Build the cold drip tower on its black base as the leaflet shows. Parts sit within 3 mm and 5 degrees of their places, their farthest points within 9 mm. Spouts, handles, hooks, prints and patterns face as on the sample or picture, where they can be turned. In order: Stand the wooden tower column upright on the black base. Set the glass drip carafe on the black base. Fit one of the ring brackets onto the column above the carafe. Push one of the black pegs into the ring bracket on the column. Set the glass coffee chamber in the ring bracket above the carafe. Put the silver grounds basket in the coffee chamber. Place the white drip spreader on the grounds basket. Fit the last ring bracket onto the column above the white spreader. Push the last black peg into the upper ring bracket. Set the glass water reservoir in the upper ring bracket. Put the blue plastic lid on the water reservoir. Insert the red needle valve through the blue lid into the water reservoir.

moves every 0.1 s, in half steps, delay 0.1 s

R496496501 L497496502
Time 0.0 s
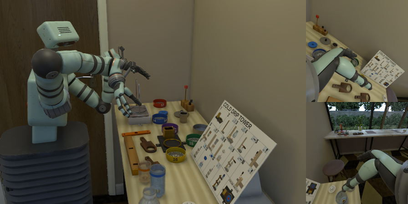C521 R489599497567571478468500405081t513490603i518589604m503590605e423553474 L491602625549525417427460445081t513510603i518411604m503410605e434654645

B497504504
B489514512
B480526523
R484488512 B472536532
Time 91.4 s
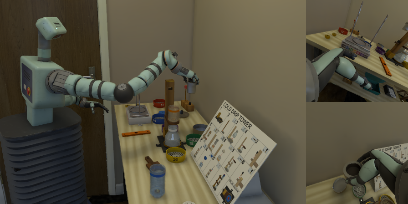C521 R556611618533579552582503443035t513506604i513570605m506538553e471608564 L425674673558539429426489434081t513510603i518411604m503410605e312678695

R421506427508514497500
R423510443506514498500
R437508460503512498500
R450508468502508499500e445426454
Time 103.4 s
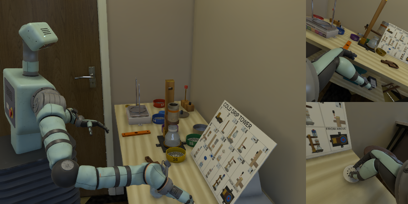C521 R540687477540582541572499430005t512524605i513547606m505536562e435638454 L436674602558539428426489434081t513510603i518411604m503410605e322679624

Ri502487495m500500497
Rm500500497
R497482502
R496460505500498500500m500500497
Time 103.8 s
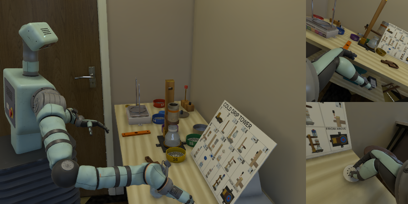C521 R540687477540582541572499430003t513526604i514547605m506536558e435638454 L436674602558539428426489434081t513510603i518411604m503410605e322679624

R499442521502494499500
R498436550502488499500
R499436574503482498500m500500498
R501438587503478498500
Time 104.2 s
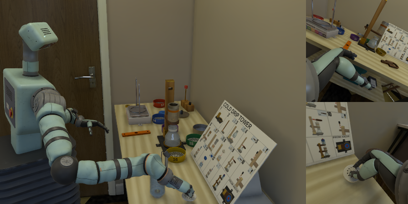C521 R540677483539582543575500434003t513526604i514547606m506537555e436633452 L436674601558539428426489434081t513510603i518411604m503410605e322679624

R500440593503478498500
R499440594503478498500t502513496m500501499e533472507
R496442594504480499500e539470511
R494444595503484500500
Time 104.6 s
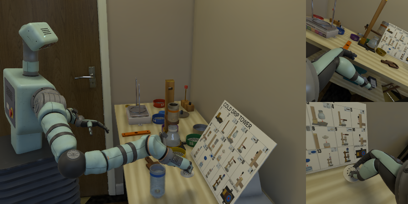C521 R540666500534580550583499445003t513526604i514547606m506537554e442628453 L436674602558539428426489434081t513510603i518411604m503410605e322679624

R493442596503486500500
R493442596503486500500
R493444596500486500500
R491444597500486500500
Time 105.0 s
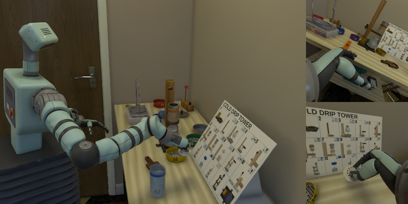C521 R539652524527579555590500456004t513526604i514547606m506537553e452623458 L436674602558539428426489434081t513510603i518411604m503410605e322679624

R490444596500488500500
R490444596500490500500
R490446598501490502500
R490446598501490502500
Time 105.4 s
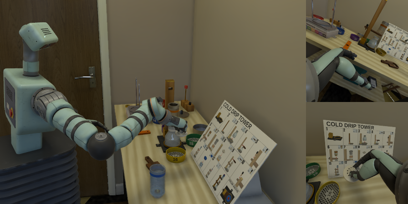C521 R537641545522580556593500464004t513526604i514547606m506538553e464620468 L436674602558539428426489434081t513510603i518411604m503410605e322679624

R488444597500490500500
R488444597502488499500
R490446598502490499500
R490448598500490500500
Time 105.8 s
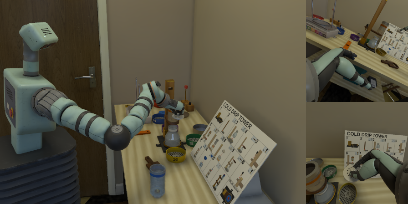C521 R535630567517580558596501471004t513526604i514547606m506538553e475620484 L436674602558539428426489434081t513510603i518411604m503410605e322679624

R488454600
R485462599500496500500
R485482579
R488510547
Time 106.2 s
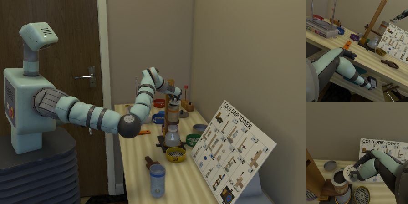C521 R533621588513580558597501476004t513526604i514547606m506538553e483618504 L436674602558539428426489434081t513510603i518411604m503410605e322679624

R493520520
hold
hold
hold
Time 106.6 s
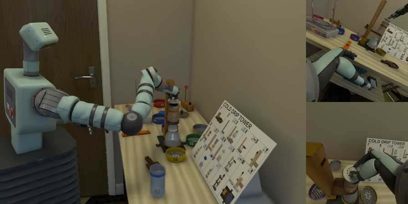C521 R532624595513580558597501476004t513526604i514547606m506538553e484620510 L435674602558539428426489434081t513510603i518411604m503410605e322679624

Rt503513496
R498500501498500501500
R498504501497500502500
R498504501495500504500
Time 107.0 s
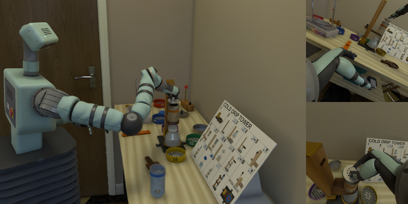C521 R532624595513580558597501476004t514526604i514547606m506538553e484620510 L435674602558539428426489434081t513510603i518411604m503410605e322679624

R500506500
R500506500497500500500
R497506500
R497506500
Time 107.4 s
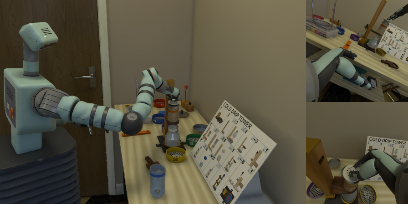C521 R532627595512582556597502476004t514526604i514547606m506538553e484620511 L436674602558539428426489434081t513510603i518411604m503410605e322679624

R497508500
R497506500
hold
hold
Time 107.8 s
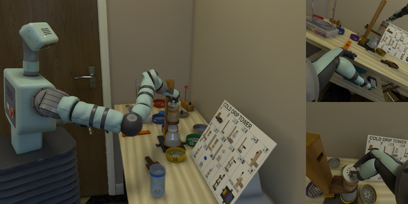C521 R532628595512582556597502476004t514526604i514547605m506538553e484621510 L435674602558539428426489434081t513510603i518411604m503410605e322679624

Rt501507498i501493497
R497496500t499500500i500499500
Rt500499500i500501500
Rt500499500i500502500
R497496500t501498500i500502500
Rt500498500i499503500
Rt500492500i499511500m500499503
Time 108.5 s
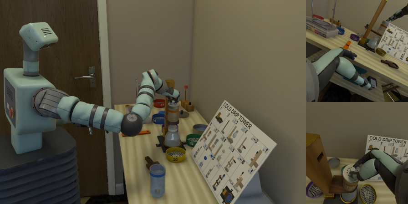C521 R532628595512582556597502476007t514524604i514549606m506538553e484621510 L436674602558539428426489434081t513510603i518411604m503410605e322679624

Rt499494500m500498504
Rt499497500m500499506
Rm500500505
R496492498t499500500i499502500m500501505
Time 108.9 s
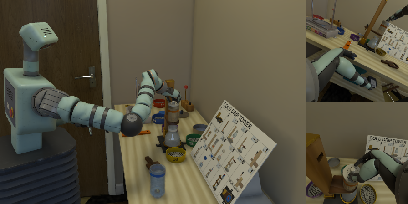C521 R532628595512582556597502476018t513517604i513559606m506536557e484621510 L436674602558539428426489434081t513510603i518411604m503410605e322679624

R494478489t500494500i500507500
R492468476500498500500t500488500i500512500
R487482460498492501500t500484500i500516500
R482506446497488500500t500482500i500517500
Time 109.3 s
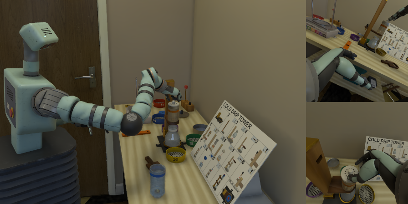C521 R531625593512582556597502477026t513513605i513566606m506537562e484619508 L436674602558539428426489434081t513510603i518411604m503410605e322679624

R477530440496482501500
R475546438494478502500
R475554438493476500500
R474560439494476499500
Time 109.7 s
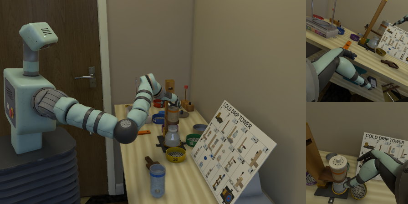C521 R527631580504584554599502489052t513495605i513583606m506537562e479621492 L435674602558539428426489434081t513510603i518411604m503410605e322679624

R474562439494476499500
R474560439494476499500e453516435
R474560439494476499500e451514439
R474562439494474499500e452512446
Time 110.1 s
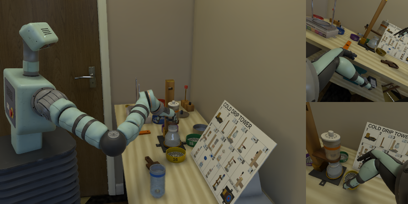C521 R522645566495586550600501507053t513495605i513583606m506537562e469624476 L436674602558539428426489434081t513510603i518411604m503410605e322679624

R475562441493476498500
R475560441493476498500
R475560441493476498500
R475560444493476498500
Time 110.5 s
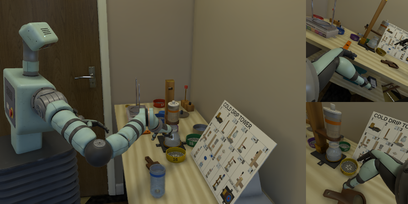C521 R516660553487588545597500526053t513495605i513583606m506537562e458626465 L436674602558539428426489434081t513510603i518411604m503410605e322678624

R475560451494478499500
R478558461496482498500
R482548483
R487536503497496500500
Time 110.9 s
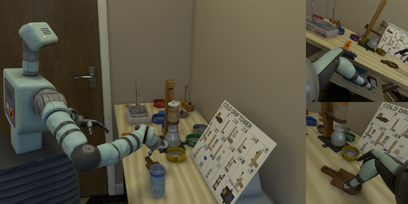C521 R512673542482590539591500541053t513495605i513583606m506537562e450628459 L436674602558539428426489434081t513510603i518411604m503410605e322679624

R492518506
R495504504
hold
hold
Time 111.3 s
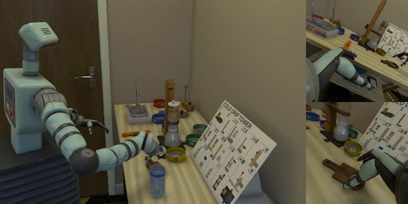C521 R510679542481591538590501543053t513495605i513583606m506537562e449631459 L436674602558539428426489434081t513510603i518411604m503410605e322679624

R495512506t500503500i500499500
R493528513
R491534517502500499500t500507501i500495501m500500499
R491534517t499500500i500499500m500500501e491542517
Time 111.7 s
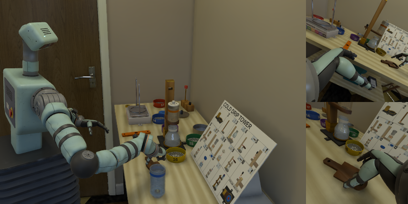C521 R509682543481591538590501543050t513497605i513582606m506537562e449634460 L435674602558539428426489434081t513510603i518411604m503410605e322679624

R491532514t500505501i500496501m499500500e492536516
R493522510t500498499i500502499m500500501
R495510506t500501500i499500500
Rt500506501i500495501m500500498
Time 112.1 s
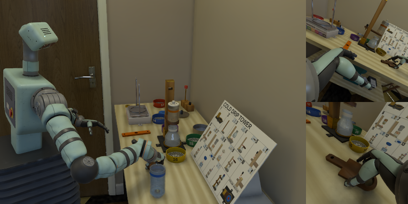C521 R508690546482590539590500543045t513500605i513579606m505537562e447641463 L436674602558539428426489434081t513510603i518411604m503410605e322678624

Rt500498499i500501499m499500500
Rt500497499
Rm500500501
Rt500501500i500500499
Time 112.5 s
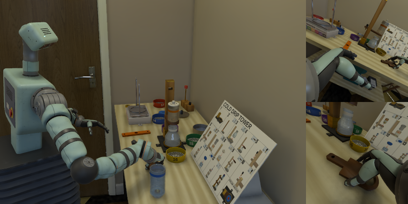C521 R508690547482590539590500543045t513500605i513579606m505537562e447642464 L436674602558539428426489434081t513510603i518411604m503410605e322678624

Rt500505500i500495500
Rt500506500i500494500
Rt500505500i500494500
Rt500505500i500494500
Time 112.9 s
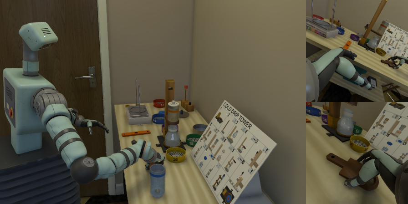C521 R508690547482590539590500543042t513503604i513576605m505537562e447642464 L436674602558539428426489434081t513510603i518411604m503410605e322678624

Rt500504500i500496500
Rt500510500i500490500m500500498
Rt501516500i501484500m500500497
Rt501517499i501482499
Rt501519499i501482499m500500497
hold
Rt501518499m500500497
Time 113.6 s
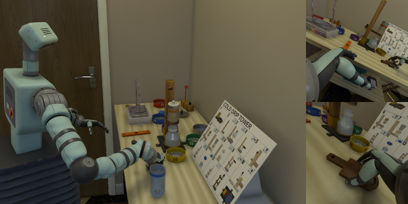C521 R508690547482590539590500543038t513505605i512574605m505537558e447642464 L436674602558539428426489434081t513510603i518411604m503410605e322678624

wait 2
Ri502482499m500500498
R498498501
R500498500
Rm500501498
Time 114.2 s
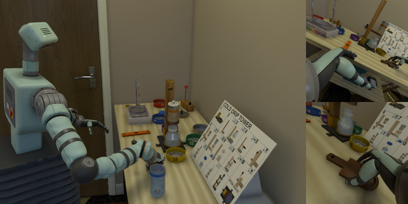C521 R508690547482590539590500543038t513505605i513574605m505537555e447642464 L436674602558539428426489434081t513510603i518411604m503410605e322678624

hold
hold
R498472504
R499444508
R502420516500502500500
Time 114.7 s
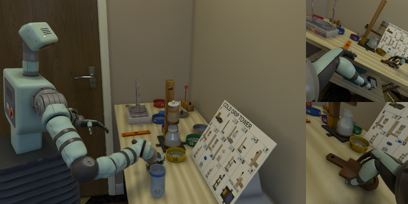C521 R508688547482590539590500543039t513505605i513573605m505538553e448641463 L436674602558539428426489434081t513510603i518411604m503410605e322679624

R507406525
R508398534500502500500
R512396539500502500500
R516398541500504500500e547460525
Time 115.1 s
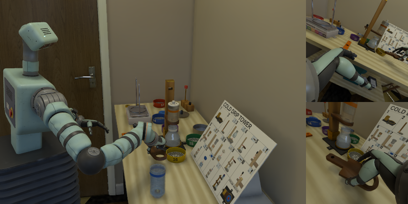C521 R510669552483591539591500541039t513505605i513573605m505538553e455631463 L436674602558539428426489434081t513510603i518411604m503410605e322678624

R520400545500506500500
R523402550500508500500
R526402551500510500500
R530406553502512499500
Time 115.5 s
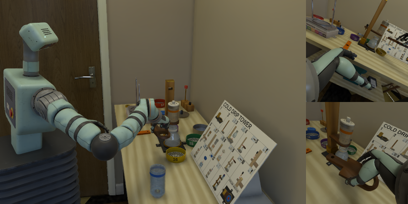C521 R515648562484591539593500537039t513505605i513573605m505538553e466621471 L436674602558539428426489434081t513510603i518411604m503410605e322679624

R534408554502512499500
R535408556500514500500
R537412558499514498500
R546428560502514499500
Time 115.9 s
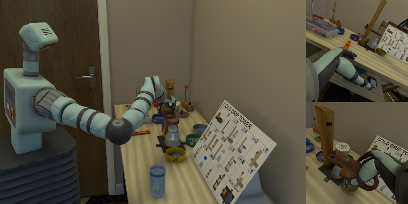C521 R522631572487591540596501530039t513505605i513573605m505538553e477614485 L436674602558539428426489434081t513510603i518411604m503410605e322679624

R551448560504516499500
R535470556504512499500
R514486547
R502494526
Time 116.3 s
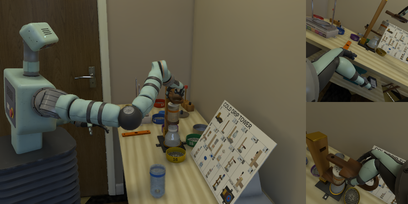C521 R532618586491590542598501518039t513505605i513573605m505538553e484610502 L436674602558539428426489434081t513510603i518411604m503410605e322679623

hold
hold
hold
hold
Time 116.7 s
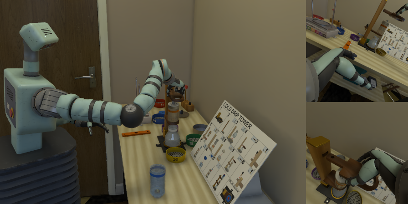C521 R533617590492590543598501518039t513505605i513573605m505538553e485610505 L435674602558539428426489434081t513510603i518411604m503410605e322679624

R496496505
hold
R495494506
R495494506
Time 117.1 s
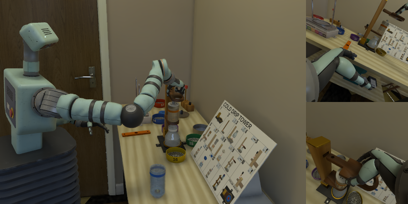C521 R533617590492590543598501518039t513505605i513573605m505538553e485610506 L436674602558539428426489434081t513510603i518411604m503410605e322679624

R496494505
R498496507
R496496508
R496496508
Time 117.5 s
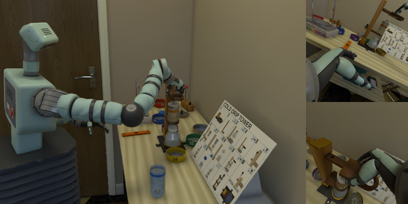C521 R533617592492590543598500518039t513505605i513573605m505538553e485610507 L436674602558539428426489434081t513510603i518411604m503410605e322679624

R494496509
R494496509
R496496511
R496496511
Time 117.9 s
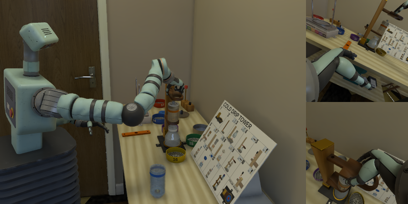C521 R533617594492590543598500518039t513505605i513573605m505538553e485610508 L436674602558539428426489434081t513510603i518411604m503410605e322679624

R496496511
R496496511
R493496510
R493496510
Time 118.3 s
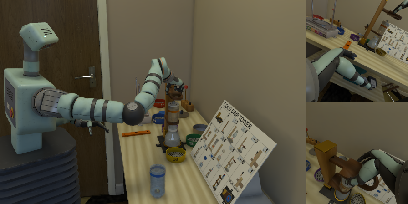C521 R532617596492590543598501518039t513505605i513573605m505538553e486610511 L436674602558539428426489434081t513510603i518411604m503410605e322679624

R496496511
R496496511
R496494511
R496494511
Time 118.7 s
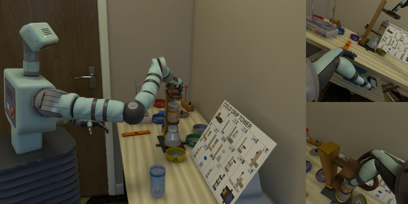C521 R532617598492590543598500518039t513505605i513573605m505538553e486610513 L436674602558539428426489434081t513510603i518411604m503410605e322679624

R496496511t502519499
R494498509
R494496509
R496496511
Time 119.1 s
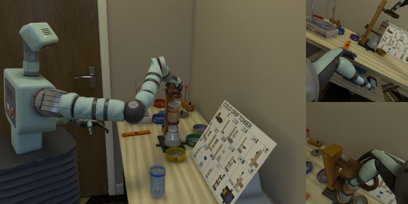C521 R531617600492590543598501518039t513505605i513573605m505538553e486609515 L436674602558539428426489434081t513510603i518411604m503410605e322679624

R496496511
R494496512
R494496512
R496496511
